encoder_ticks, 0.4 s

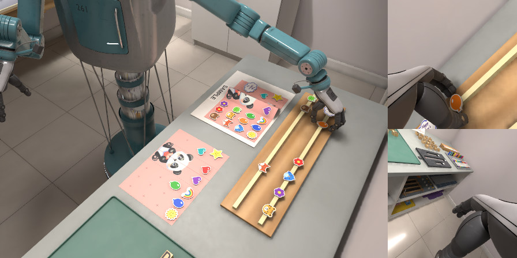R joints 27 10 -29 122 1 -104 31, 457 -121 171, 0 0 -100, 100 0 0, 96, tips 15 -12 123, 21 106 124, 4 106 125. L joints -32 39 61 65 46 -46 9, 87 799 32, 1 0 -100, -35 -94 0, 48, tips 15 -16 124, 21 -79 125, 4 -79 126. Torso joints 360. Base. Camera 915 604 781, -65 -22 -73, -32 95 0
2355,2161,1715,3437,2060,863,2401,96,15,-12,123,21,106,124,4,106,125,1681,2497,2747,2786,2569,1522,2155,48,15,-16,124,21,-79,125,4,-79,126,360,0,0,2048

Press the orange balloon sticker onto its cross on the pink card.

2355,2161,1715,3437,2060,863,2401,96,15,-12,123,21,106,124,4,106,125,1681,2497,2747,2786,2569,1521,2155,34,15,-23,124,21,-70,126,4,-68,126,360,0,0,2048
